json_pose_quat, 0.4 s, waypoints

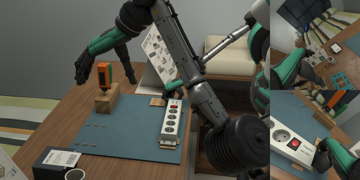R 409 -374 26, 0 0 -100, 100 0 0, 0, tips 17 35 106, 19 54 107, 7 44 67, -10 41 59, -21 41 54. L 496 299 462, 1 -1 -100, -100 0 -1, 96, tips 15 12 123, 21 -106 124, 4 -106 125, -13 -107 122, -28 -104 102. Base. Camera 286 948 775, 20 -87 -45, -98 -20 -3
{"right": {"position": [0.409, -0.374, 0.026], "rotation": [0.001, -0.708, -0.707, -0.002], "gripper": 0.000, "thumb": [0.017, 0.035, 0.106], "index": [0.019, 0.054, 0.107], "middle": [0.007, 0.044, 0.067], "ring": [-0.010, 0.041, 0.059], "little": [-0.021, 0.041, 0.054]}, "left": {"position": [0.496, 0.299, 0.462], "rotation": [0.000, 0.707, -0.707, 0.004], "gripper": 0.096, "thumb": [0.015, 0.012, 0.123], "index": [0.021, -0.106, 0.124], "middle": [0.004, -0.106, 0.125], "ring": [-0.013, -0.107, 0.122], "little": [-0.028, -0.104, 0.102]}, "base": [0.000, 0.000, 0.000]}

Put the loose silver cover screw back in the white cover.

{"right": {"position": [0.409, -0.373, 0.026], "gripper": 0.003, "thumb": [0.018, 0.031, 0.107], "index": [0.018, 0.058, 0.107], "little": [-0.021, 0.040, 0.055]}}
